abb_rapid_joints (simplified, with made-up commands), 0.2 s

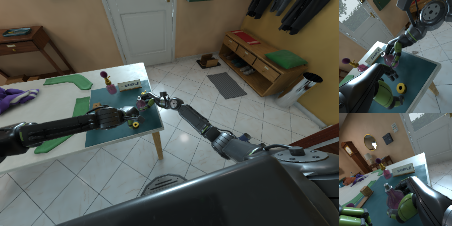R joints 26 15 -33 78 75 -31 20, 561 24 42, 0 92 -40, 100 3 7, 45, tips 15 15 124, 20 75 125, 4 77 125, -12 76 121, -28 71 109. L joints 75 38 -98 118 35 -66 73, 444 68 48, 0 0 -100, -94 34 0, 49, tips 15 -15 124, 24 -79 125, 6 -79 125, -10 -40 66, -21 -39 59. Torso joints 412. Base. Camera 92 -19 569, 56 -16 -81, -28 -96 0
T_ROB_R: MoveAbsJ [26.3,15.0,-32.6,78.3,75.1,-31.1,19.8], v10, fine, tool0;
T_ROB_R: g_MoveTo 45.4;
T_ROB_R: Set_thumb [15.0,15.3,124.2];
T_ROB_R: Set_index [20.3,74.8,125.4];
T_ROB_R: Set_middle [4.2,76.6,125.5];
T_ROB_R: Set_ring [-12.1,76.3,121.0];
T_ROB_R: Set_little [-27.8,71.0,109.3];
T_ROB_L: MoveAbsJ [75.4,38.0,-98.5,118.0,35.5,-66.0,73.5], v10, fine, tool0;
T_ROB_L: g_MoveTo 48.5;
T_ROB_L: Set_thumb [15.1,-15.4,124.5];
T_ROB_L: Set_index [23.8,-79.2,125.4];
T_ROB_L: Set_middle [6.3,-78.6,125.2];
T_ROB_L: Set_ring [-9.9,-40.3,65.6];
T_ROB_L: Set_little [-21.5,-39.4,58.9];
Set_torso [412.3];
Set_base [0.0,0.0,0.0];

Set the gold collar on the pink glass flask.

T_ROB_R: MoveAbsJ [26.2,14.9,-32.7,77.9,75.1,-31.2,19.8], v20, fine, tool0;
T_ROB_R: g_MoveTo 30.5;
T_ROB_R: Set_thumb [17.8,58.3,110.2];
T_ROB_R: Set_index [19.4,51.7,119.3];
T_ROB_R: Set_middle [4.9,60.8,121.3];
T_ROB_R: Set_ring [-11.5,71.2,120.3];
T_ROB_R: Set_little [-27.7,70.8,109.3];
T_ROB_L: MoveAbsJ [75.3,37.9,-98.5,117.9,35.5,-66.1,73.5], v10, fine, tool0;
T_ROB_L: g_MoveTo 51.6;
T_ROB_L: Set_thumb [15.2,-13.3,124.5];
T_ROB_L: Set_index [23.7,-80.0,125.4];
T_ROB_L: Set_middle [6.2,-80.0,125.2];
T_ROB_L: Set_ring [-9.9,-40.3,66.7];
T_ROB_L: Set_little [-21.4,-38.9,59.9];
Set_base [0.1,0.1,0.0];
